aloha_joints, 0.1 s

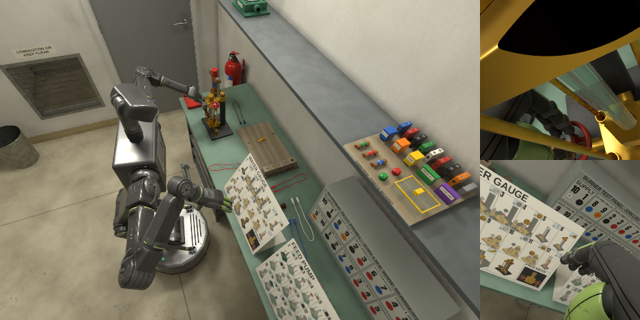R joints 31 95 14 137 -80 92 -132, 304 -314 1205, -1 0 -100, 100 1 -1, 96, tips 15 -12 123, 21 106 124, 4 106 125, -13 107 122, -28 104 102. L joints 69 100 -95 108 50 -40 60, 365 554 914, -1 1 -100, -88 -48 1, 9, tips 15 -31 124, 24 -54 126, 6 -56 125, -9 -41 57, -21 -40 52. Torso joints 469. Base. Camera 285 -773 2114, 14 59 -80, 98 -18 4
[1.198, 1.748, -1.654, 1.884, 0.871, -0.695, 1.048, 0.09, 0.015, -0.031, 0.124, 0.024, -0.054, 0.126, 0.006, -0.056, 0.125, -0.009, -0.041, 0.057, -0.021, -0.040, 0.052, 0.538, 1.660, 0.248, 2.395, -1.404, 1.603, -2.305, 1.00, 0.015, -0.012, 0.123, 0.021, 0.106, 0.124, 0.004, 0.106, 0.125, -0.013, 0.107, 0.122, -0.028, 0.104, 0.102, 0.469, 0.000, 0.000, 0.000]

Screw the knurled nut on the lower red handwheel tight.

[1.167, 1.762, -1.632, 1.849, 1.002, -0.596, 0.816, 0.00, 0.017, -0.049, 0.118, 0.021, -0.043, 0.122, 0.006, -0.048, 0.121, -0.010, -0.041, 0.057, -0.021, -0.040, 0.052, 0.538, 1.660, 0.248, 2.395, -1.404, 1.603, -2.305, 1.00, 0.015, -0.012, 0.123, 0.021, 0.106, 0.124, 0.004, 0.106, 0.125, -0.013, 0.107, 0.122, -0.028, 0.104, 0.102, 0.469, 0.000, 0.000, 0.000]
